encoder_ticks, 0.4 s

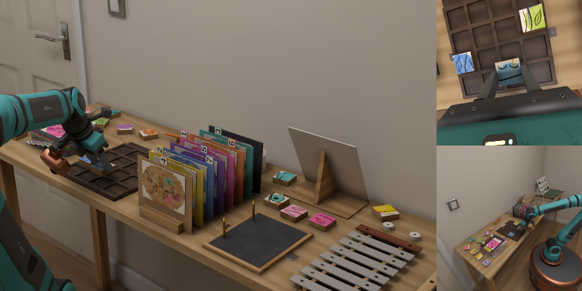R joints -23 -32 138 -17 53 -139, 403 87 61, 44 -7 -90, -18 -98 -1, 49. Camera -798 -1003 817, 79 47 -40, 51 -86 0
1788,1688,3615,1852,2646,472,49

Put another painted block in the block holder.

1787,1664,3643,1852,2646,474,39
